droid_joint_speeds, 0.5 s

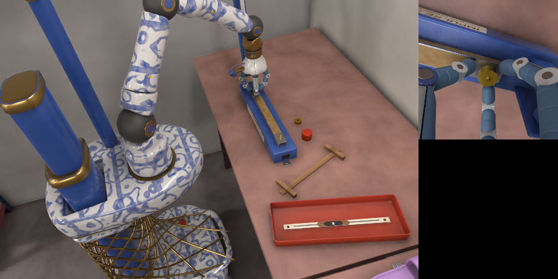R joints -41 33 -26 100 17 52 -64, 497 175 860, 0 0 -100, 31 95 0, 33, tips 0 -25 146, 21 12 146, -21 12 146. Torso joints 460. Camera 130 -788 1662, 11 70 -71, 94 -30 -15

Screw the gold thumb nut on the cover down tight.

[0.18, -0.04, 0.23, -0.01, -0.15, -0.01, -0.91, 0.76, 0.000, 0.000, 0.000, 0.000, 0.000, 0.000, 0.000, 0.000, 0.000, -0.001]
